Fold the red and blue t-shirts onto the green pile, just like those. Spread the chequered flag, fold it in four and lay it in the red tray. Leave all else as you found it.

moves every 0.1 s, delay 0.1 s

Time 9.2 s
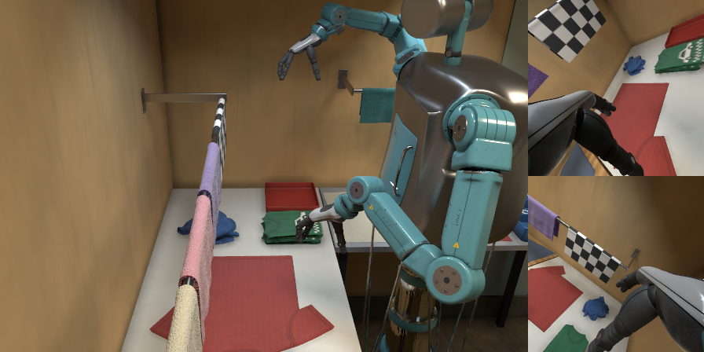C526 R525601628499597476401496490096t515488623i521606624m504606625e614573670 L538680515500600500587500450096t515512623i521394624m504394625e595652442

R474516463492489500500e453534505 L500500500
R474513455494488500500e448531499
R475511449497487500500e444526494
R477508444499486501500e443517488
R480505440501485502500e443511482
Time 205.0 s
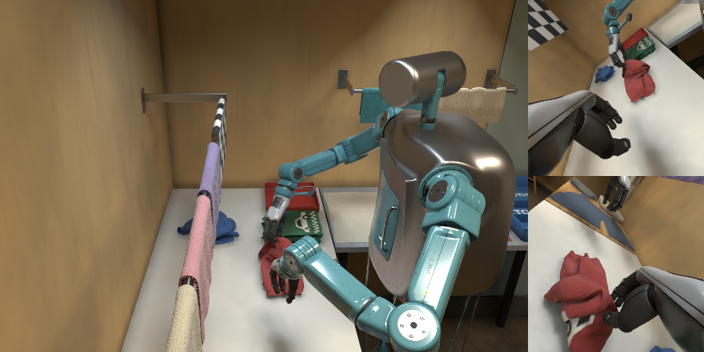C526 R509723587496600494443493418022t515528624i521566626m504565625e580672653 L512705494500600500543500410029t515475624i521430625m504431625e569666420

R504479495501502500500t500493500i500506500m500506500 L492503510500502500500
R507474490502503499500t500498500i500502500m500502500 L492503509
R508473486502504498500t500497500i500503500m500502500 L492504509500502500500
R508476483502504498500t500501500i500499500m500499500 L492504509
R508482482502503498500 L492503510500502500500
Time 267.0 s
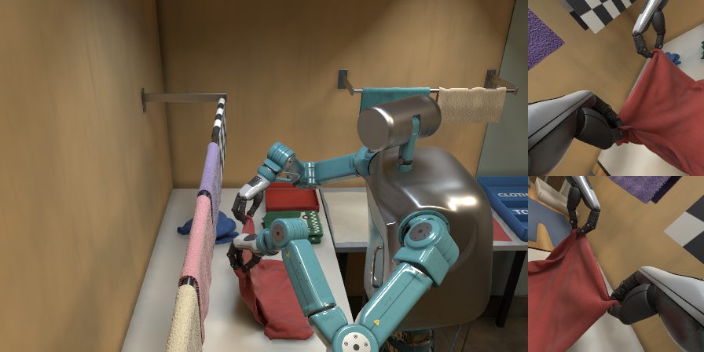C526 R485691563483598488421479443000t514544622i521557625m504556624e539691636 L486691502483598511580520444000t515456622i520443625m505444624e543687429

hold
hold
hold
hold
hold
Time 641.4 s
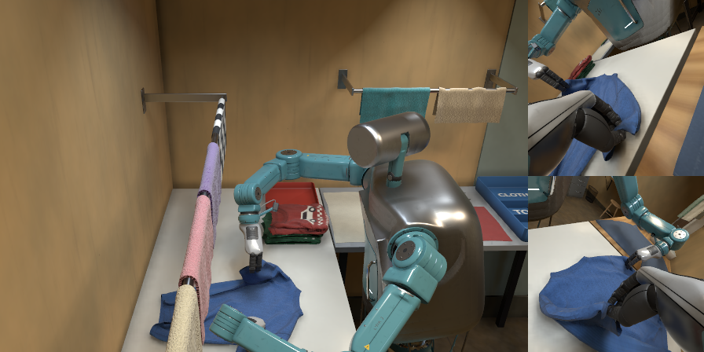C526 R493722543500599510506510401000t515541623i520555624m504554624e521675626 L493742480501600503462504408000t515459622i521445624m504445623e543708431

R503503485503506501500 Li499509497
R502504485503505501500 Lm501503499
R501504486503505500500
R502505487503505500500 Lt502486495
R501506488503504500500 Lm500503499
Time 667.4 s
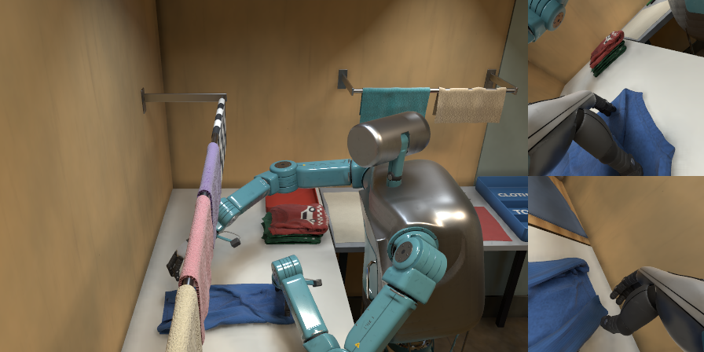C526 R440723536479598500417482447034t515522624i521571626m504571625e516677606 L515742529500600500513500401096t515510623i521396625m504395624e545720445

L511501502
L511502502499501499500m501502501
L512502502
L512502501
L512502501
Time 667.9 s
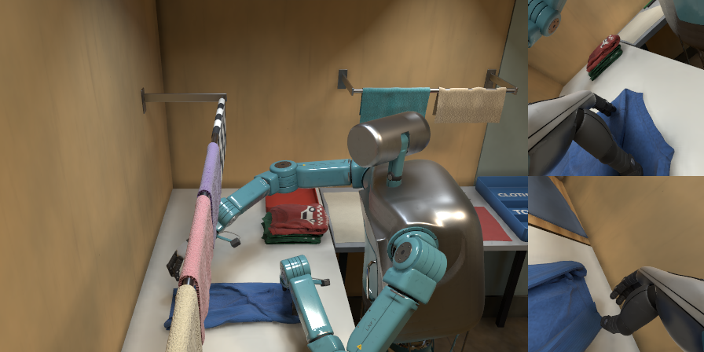C526 R440723536479598500417482447034t515522624i521571626m504571625e516677606 L520742530500600501513501401096t515510623i521396625m504395625e546721445

L511502501i500501500m501502501
L510502501
L509502501
L507502501
L506502500m501502500
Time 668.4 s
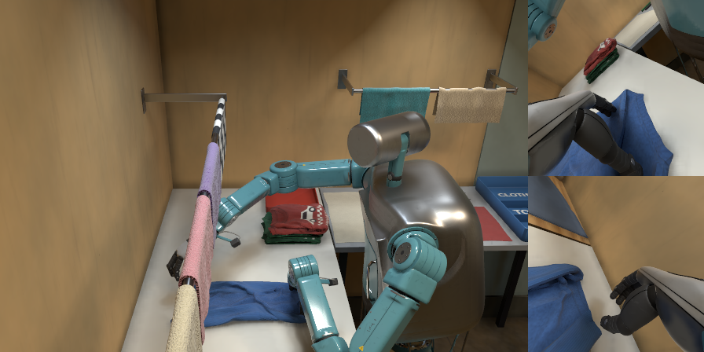C526 R440723536479598500417482447034t515522624i521571626m504571625e516677606 L525742530500600501513501401096t515510623i521397625m504395625e548722444

L504502500
Li500499500
hold
hold
Lm502502501
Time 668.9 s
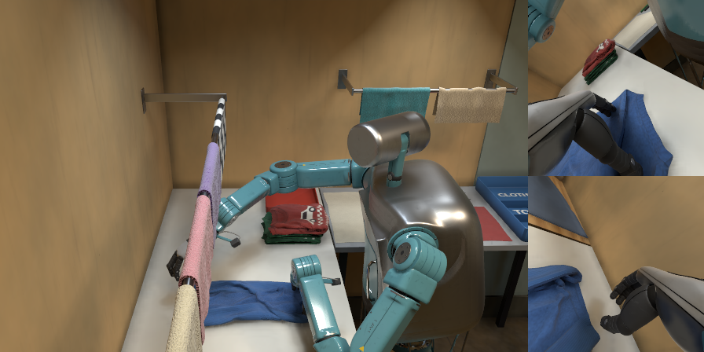C526 R440723536479598500417482447034t515522624i521571626m504571625e516677606 L527742530500600501513501401096t515510623i521396625m504396625e549723444

hold
L500499500
L500496500
L500491500m500501500
L500486500499500500500
L499482500499500500500m499499499
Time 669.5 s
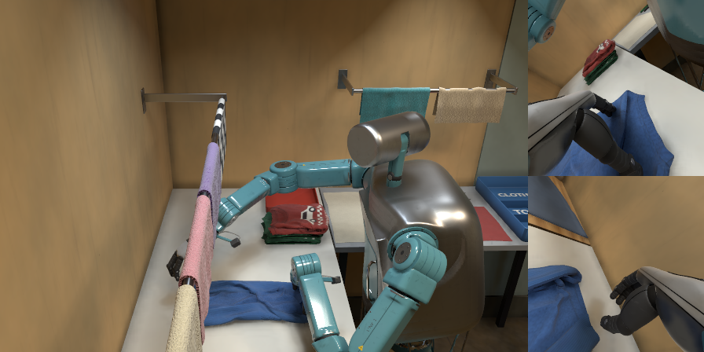C526 R440723536479598500417482447034t515522624i521571626m504571625e516677606 L527740530501600500513500401096t515510623i521396625m506397626e547722445

R500500501 L498481499t500498501i500503501m499501500
L496483497499498500500m499501500
R500501501 L493486496500495500500t500496501i500501500m500502500
R501501501 L489488493500494500500t500497501m499500500
L485489490500493500500t500492501i500502500m500502500
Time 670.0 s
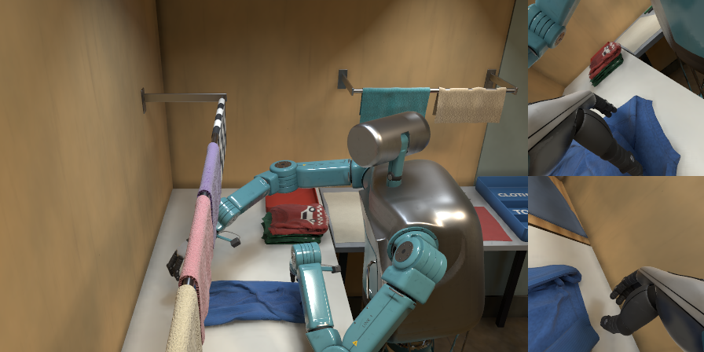C526 R440723537479598500417482447034t515522624i521571626m504571625e516677607 L526731529500600499516499401095t515508624i521398626m504398625e542719446

R500500502 L481490488500493500500t500497500i500504500m500504500
L478491487500493500500t500498500i500503501m500502500
R500501502 L476492486500493500500t500503499i500501500m500501500
L475493486500493500500t500497500i500504500m500505500
L475495486500493500500i500503500
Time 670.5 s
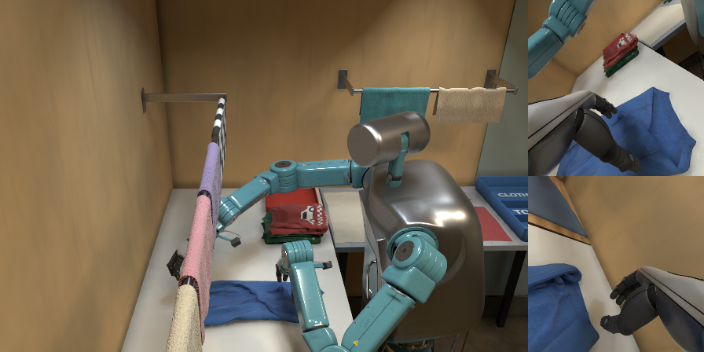C526 R440723538479598500417482447034t515522624i521571626m504571625e516677607 L516726523501600499528499404087t515503625i521401626m504401625e541715443

R500500501 L476497487500493500500t500496500i500503500m500505500
R500501502 L477498488500493500500t500497500i500503500m500505500
R500501502 L478498490500492500500t500497500m500505500
R500501502 L478499491499491500500t500497500i500503500m500505500
L478499490499491501500i500503500m500504500
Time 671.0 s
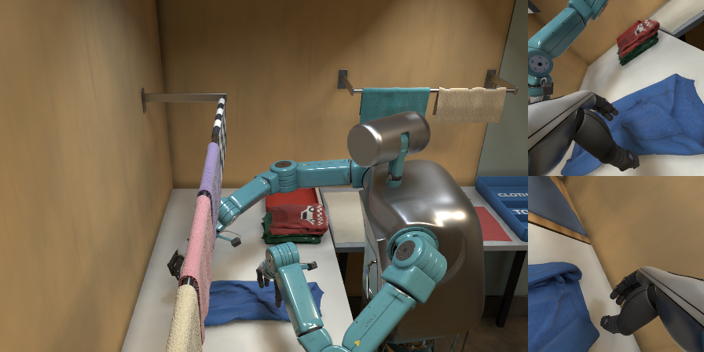C526 R440724538479598500417482447034t515522624i521571626m504571625e516677608 L503724517501600499540499409075t515498625i521407626m504409625e540712440

R501501502 L478499490500492501500t500497500i500503500m500503500
L478499490500492500500i500503500m500504500
R500501501 L478500490500492500500t500497500i500503500
R500501501 L477499490500491500500i500503500m500504500
L477499491500491500500t500497500i500503500m500503500
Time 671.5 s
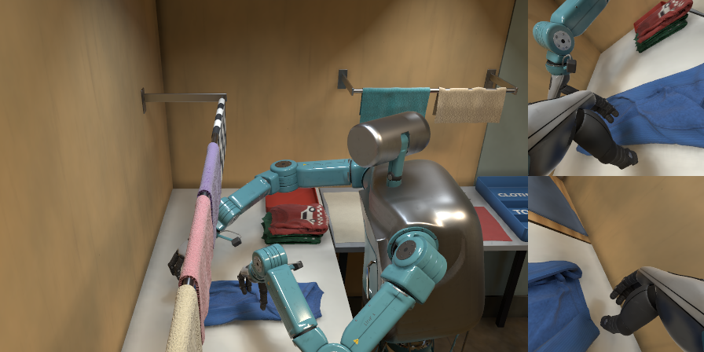C526 R441724539479598500417482447034t515522624i521571626m504571625e516678609 L491724512501600499554498416066t516495625i521412626m504415625e538710440

R500501502 L477500492500491501500i500503500m500504500
L477500493500492501500t500497500i500503500
R501501501 L477500493500492501500t500496500i500503500m500504500
R501501501 L477500495500491500500i500504500
L477500496500491500500t500497500i500504500m500504500
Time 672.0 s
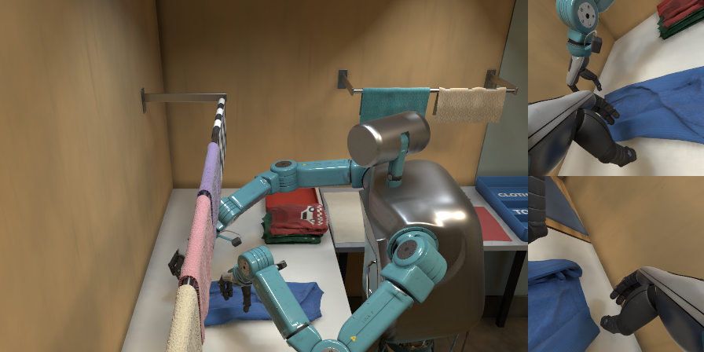C526 R441725540479598500417482447034t515522624i521571626m504571625e516678610 L478724507501600499568499426056t516490625i521417626m504421625e535708442

R500502501500500499500 L477500498500492500500t500497500i500504500
R500502501500501498500 L477500498500492501500t500496500i500505500m500503500
R500502502500502496500 L477500500500493501500i500505500
R500501501500502495500 L477501500500493500500t500496500i500505500m500502500
R500501501500502495500 L477503501500493500500t500495500m500501500
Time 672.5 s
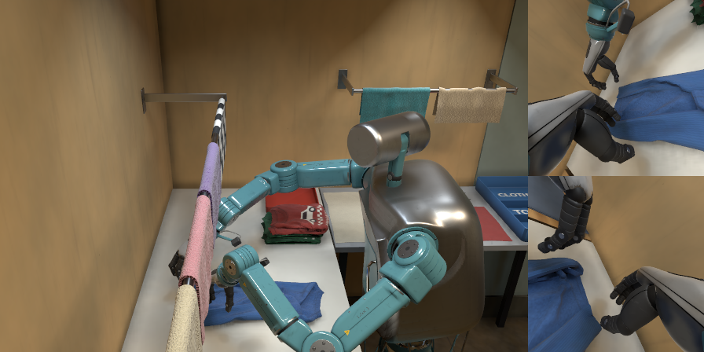C526 R441726541483599500416485448034t515522624i521571626m504571625e516678609 L466724506502600500577499437046t516485625i521424626m504425625e530706447

R500501501500502495500 L476504501499493501500t500497499i500503499m500501499
R500502502500502494500 L477504502500494501500t500492498i500507498m500504499
R500502501499502494500 L477504502500493501500t499497500i500501500m500502500
R500502501499502495500 L477505503500493500500t500497500i500501500m500500501
R500502501500502495500 L477505504500494500500t500502501i500498501m500500501
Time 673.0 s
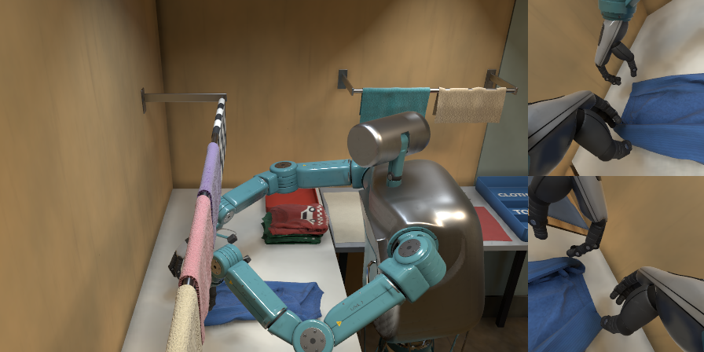C526 R441726541492600500413493451034t515522624i521571626m504571625e516677606 L455726507502600500584499446034t515478624i521430625m504428625e527704453

R500502502500502496500 L481505504500495501500t500499500i500501500m500501500
R500502501500502496500 L484504504500495501500t500495499i500504499m500503499
R500502501 L488503503t500499500i501500500m500501500
R500501500500500498500 L492501503500498500500
L496501501i500498501
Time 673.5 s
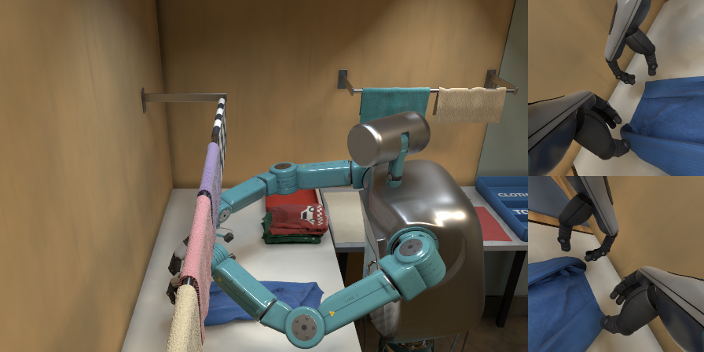C526 R442728541499600500411499454034t515522624i521571626m504571625e516677604 L445728509502600500588498453030t515476624i521431625m504429625e523701460

L498500500500499501500
hold
L500500500
hold
R500501500 L500501501
R498504500500501500500 L498503501
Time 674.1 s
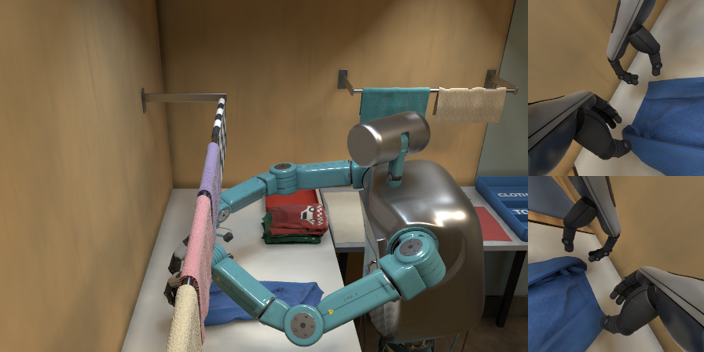C526 R442728542500600500411500454034t515522624i521571626m504571625e516677603 L444728509501600500589499455034t515478624i521429626m504429625e523700461

R497507500 L496506501
R496509500500501500500 L493508502500499500500
R496510500 L493510502
R496510500501501500500 L492510503500499501500
R496510500 L493510502
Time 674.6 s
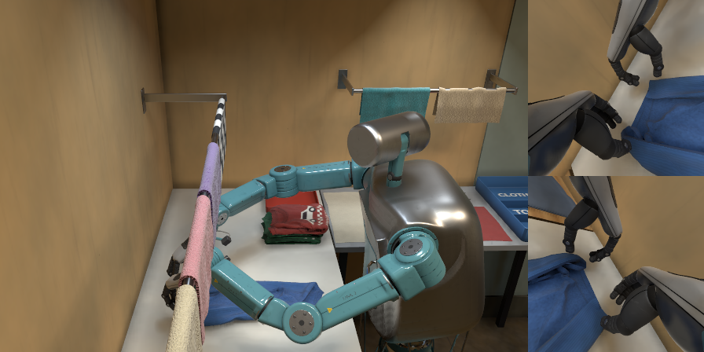C526 R440731542500600500411500455034t515522624i521571626m504571625e516679601 L442731510501600500590499455034t515478624i521429626m504429625e522700463

R496508500 L494508502500499501500
R497506500 L496506501
hold
hold
hold
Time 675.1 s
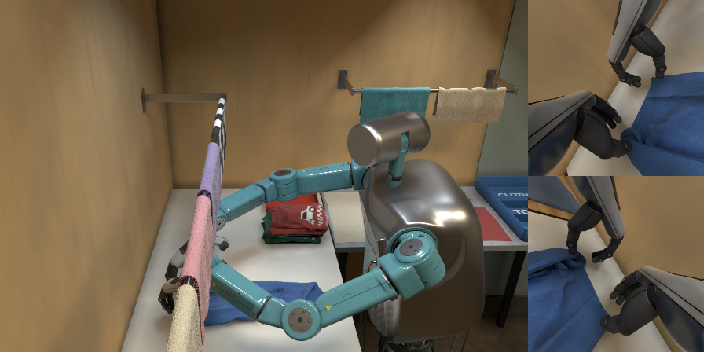C526 R439735542500600501410501456034t515522624i521571626m504571625e516681599 L439735511500600500590500457034t515478624i521429626m504429625e522701465

R500501500 L500501500
R500503500 L500503500
R500506500 L500505500
R500506500 L500506500
R500506500499501500500 L499506500
R499506500 L499505500
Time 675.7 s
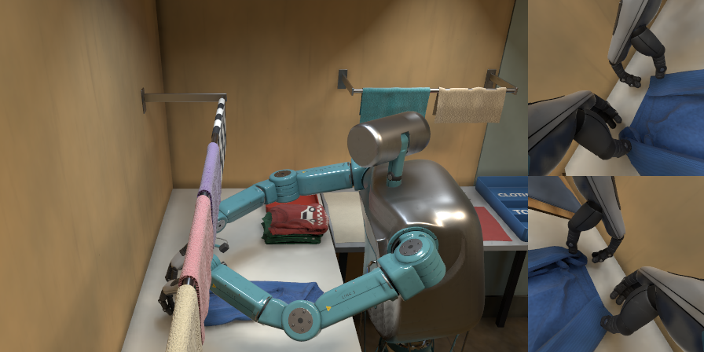C526 R439737542500600501410500456034t515522624i521571626m504571625e516682598 L439737511500600500590500456034t515478624i521429626m504429625e522701465

R499506500 L500505500
R500506500 L500506500
R501506500 L500506500
R500506500 L500506500
R500506500 L500506500
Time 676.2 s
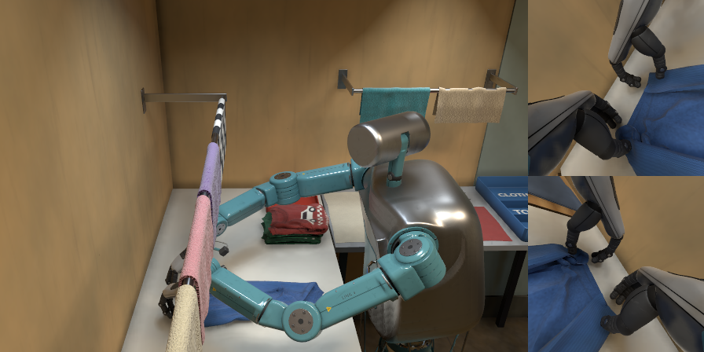C526 R439740542500600500410500456034t515522624i521571626m504571625e516683598 L439740511500600500590500457034t515478624i521429626m504429625e522702466

R500506499 L500506500
R500506500500500501500 L500506500
R500506500 L500505500
R500500500500500500500 L500499500
hold
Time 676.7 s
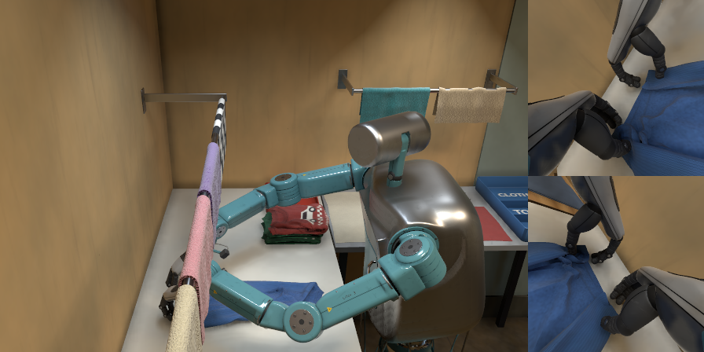C526 R439741542499600500410499456034t514522624i521571626m504571625e517684597 L439742511500600500590500456033t515477624i521429626m504429625e523703466

Rt501500500
hold
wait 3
R500502500t501500500 L500502499
L500503499
R501502501 L501503499
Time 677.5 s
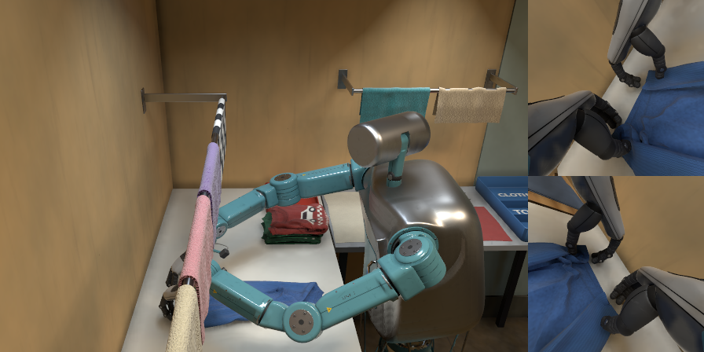C526 R439741542500600500410500456034t515522624i521571626m504571625e517684597 L439741511500600500590500456034t515478624i521429626m504429625e523703466

R501503501t501501500i500499500 L501503500t500499500i500502500m500501500
Rt501505499i500496499m500498499 L501503500t500494499i500505499m500503499
R501503500t500501500i500498500m500498500 Lt500499500i500502500m500501500
Rt501503500i500498500 L500503499t501493499i500505499m500502499
Rt501510498i500494498m500497499 Lt500500501i500499500m500501500
